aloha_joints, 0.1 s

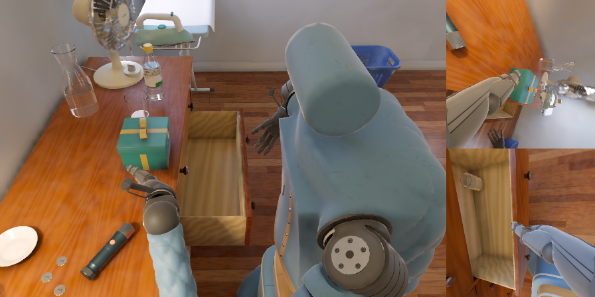R joints -41 8 63 112 87 -87 76, 165 -474 305, 67 70 -25, -3 -31 -95, 16, tips 71 88 86, 30 116 116, 6 124 124, -19 117 118. L joints 60 26 -51 118 71 -47 135, 470 -88 613, -18 -96 23, -56 29 78, 28, tips 58 -103 74, 33 -143 96, 6 -153 101, -22 -146 95. Torso joints 257. Camera 312 503 1184, 0 -73 -69, -100 1 0
[1.041, 0.456, -0.892, 2.065, 1.238, -0.819, 2.360, 0.29, 0.058, -0.103, 0.074, 0.033, -0.143, 0.096, 0.006, -0.153, 0.101, -0.022, -0.146, 0.095, -0.711, 0.147, 1.108, 1.959, 1.511, -1.513, 1.326, 0.17, 0.071, 0.088, 0.086, 0.030, 0.116, 0.116, 0.006, 0.124, 0.124, -0.019, 0.117, 0.118, 0.257]

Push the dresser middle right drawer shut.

[1.040, 0.456, -0.892, 2.065, 1.238, -0.818, 2.360, 0.29, 0.058, -0.103, 0.073, 0.034, -0.143, 0.096, 0.006, -0.152, 0.102, -0.022, -0.146, 0.096, -0.646, 0.083, 1.089, 1.801, 1.517, -1.437, 1.236, 0.17, 0.071, 0.087, 0.086, 0.030, 0.115, 0.117, 0.006, 0.124, 0.124, -0.019, 0.116, 0.118, 0.257]
